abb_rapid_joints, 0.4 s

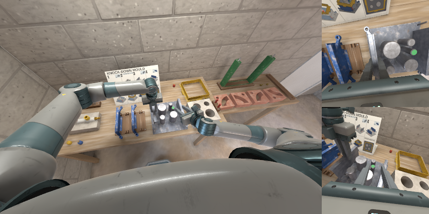R joints 16 54 -64 136 -15 -64 -111, 491 -202 988, 79 21 -57, 26 -97 0, 43. L joints 67 13 -96 91 68 -79 -98, 545 -22 922, -1 -1 -100, 2 -100 1, 18. Torso joints 906. Base. Head -9 57. Camera 125 -13 1617, 53 -8 -84, -15 -99 0
T_ROB_R: MoveAbsJ [15.7,54.1,-64.0,136.4,-14.7,-63.5,-110.6], vmax, fine, tool0;
T_ROB_R: g_MoveTo 42.6;
T_ROB_L: MoveAbsJ [67.1,12.8,-95.6,90.6,67.5,-79.3,-98.1], vmax, fine, tool0;
T_ROB_L: g_MoveTo 18.4;
Set_torso [906.0];
Set_base [0.0,0.0,0.0];
Set_head [-8.7,57.2];

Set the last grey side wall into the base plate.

T_ROB_R: MoveAbsJ [15.7,54.2,-64.0,136.4,-14.8,-63.5,-110.6], vmax, fine, tool0;
T_ROB_L: MoveAbsJ [66.2,12.6,-96.0,89.7,66.7,-78.4,-98.5], vmax, fine, tool0;
T_ROB_L: g_MoveTo 0.0;
Set_head [-8.6,57.1];
